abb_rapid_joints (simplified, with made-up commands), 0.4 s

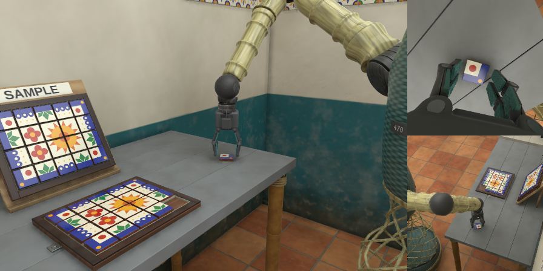R joints 150 47 2 127 -75 -42 -35, 546 -403 34, 0 0 -100, -98 21 0, 64. Torso joints 620. Base. Camera 723 671 410, -8 -96 -28, -100 9 -1
MoveAbsJ [149.6,47.2,1.8,127.0,-74.8,-42.2,-34.9], v10, fine, tool0;
g_MoveTo 64.4;
Set_torso [620.2];
Set_base [0.0,0.0,0.0];

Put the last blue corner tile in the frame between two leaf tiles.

MoveAbsJ [148.2,47.3,2.0,126.8,-76.2,-41.3,-33.9], v40, fine, tool0;
Set_torso [619.2];
